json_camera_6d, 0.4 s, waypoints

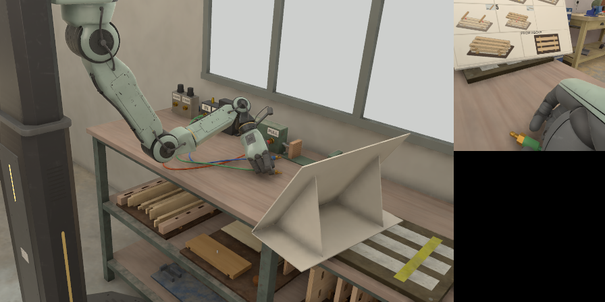R 165 73 1551, 49 82 31, -9 40 -91, 14, tips 22 33 128, 23 79 131, 8 52 89, -13 48 80. Base. Camera 694, 5 -91 -40
{"arm": {"position": [0.165, 0.073, 1.551], "rotation": [0.867, -0.419, -0.269, -0.092, 0.396, -0.914], "gripper": 0.014, "thumb": [0.022, 0.033, 0.128], "index": [0.023, 0.079, 0.131], "middle": [0.008, 0.052, 0.089], "ring": [-0.013, 0.048, 0.080]}, "base": [0.000, 0.000, 0.000]}

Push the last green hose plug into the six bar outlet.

{"arm": {"position": [0.164, 0.084, 1.555], "rotation": [0.867, -0.420, -0.269, -0.091, 0.398, -0.913], "gripper": 0.014, "thumb": [0.022, 0.033, 0.128], "index": [0.023, 0.080, 0.131], "middle": [0.008, 0.052, 0.089], "ring": [-0.013, 0.048, 0.080]}, "base": [0.000, 0.000, 0.000]}
